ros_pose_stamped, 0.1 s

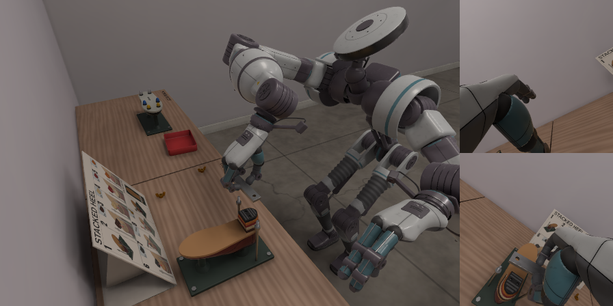R 798 212 248, 2 1 -100, 100 5 2, 9, tips 24 37 133, 26 77 135, 9 56 79. L 743 562 280, 61 10 -78, -78 -11 -62, 119, tips 21 14 152, 30 -130 154, 6 -130 154. Base. Camera 1097 730 761, -38 -74 -56, -88 47 -3
right_pose: {position: {x: 0.7983, y: 0.2124, z: 0.2477}, orientation: {x: 0.688, y: 0.726, z: 0.009, w: 0.005}}
right_gripper: {position: 0.0086}
right_thumb: {thumb_x: 0.0241, thumb_y: 0.0373, thumb_z: 0.1330}
right_index: {index_x: 0.0263, index_y: 0.0771, index_z: 0.1354}
right_middle: {middle_x: 0.0087, middle_y: 0.0556, middle_z: 0.0791}
left_pose: {position: {x: 0.7431, y: 0.5623, z: 0.2797}, orientation: {x: -0.715, y: 0.617, z: -0.212, w: 0.250}}
left_gripper: {position: 0.1190}
left_thumb: {thumb_x: 0.0214, thumb_y: 0.0135, thumb_z: 0.1519}
left_index: {index_x: 0.0299, index_y: -0.1296, index_z: 0.1536}
left_middle: {middle_x: 0.0058, middle_y: -0.1302, middle_z: 0.1545}
base: {forward: 0.0000, left: 0.0000, turn_left: 0.000}

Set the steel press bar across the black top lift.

right_pose: {position: {x: 0.7932, y: 0.2318, z: 0.2143}, orientation: {x: 0.715, y: 0.699, z: 0.008, w: 0.005}}
right_gripper: {position: 0.0000}
right_thumb: {thumb_x: 0.0260, thumb_y: 0.0504, thumb_z: 0.1275}
right_index: {index_x: 0.0286, index_y: 0.0646, index_z: 0.1295}
right_middle: {middle_x: 0.0087, middle_y: 0.0556, middle_z: 0.0790}
left_pose: {position: {x: 0.7432, y: 0.5616, z: 0.2800}, orientation: {x: -0.715, y: 0.617, z: -0.213, w: 0.251}}
left_thumb: {thumb_x: 0.0213, thumb_y: 0.0135, thumb_z: 0.1519}
left_index: {index_x: 0.0299, index_y: -0.1295, index_z: 0.1536}
left_middle: {middle_x: 0.0058, middle_y: -0.1301, middle_z: 0.1545}
base: {forward: 0.0001, left: 0.0001, turn_left: 0.000}
